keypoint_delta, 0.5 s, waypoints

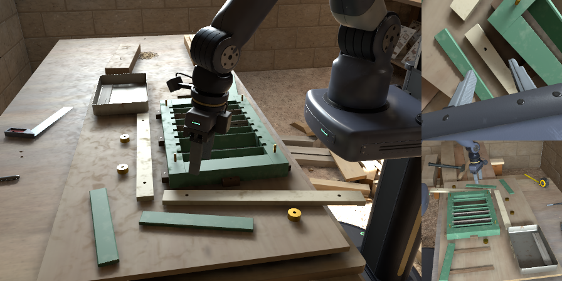R -22 396 634, -13 99 -1, 33 6 94, 56. Base. Camera 520, 0 48 88, 100 0 0

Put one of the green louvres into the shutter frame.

R532539416543506500512497508 B500500500
